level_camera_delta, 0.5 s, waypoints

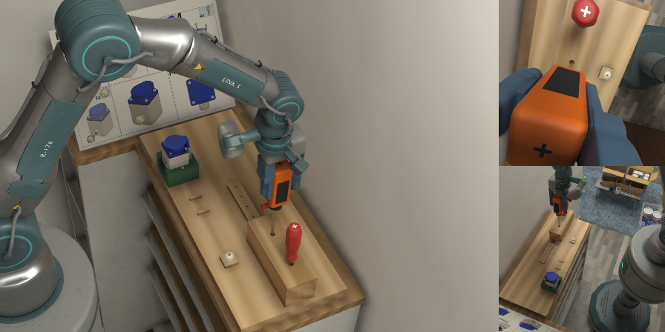R 91 1243 1075, 0 100 2, -91 0 -42, 41. Base. Camera 1503, 3 74 67, 100 -4 0

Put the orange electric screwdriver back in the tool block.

R500549501501500500490 B500500500
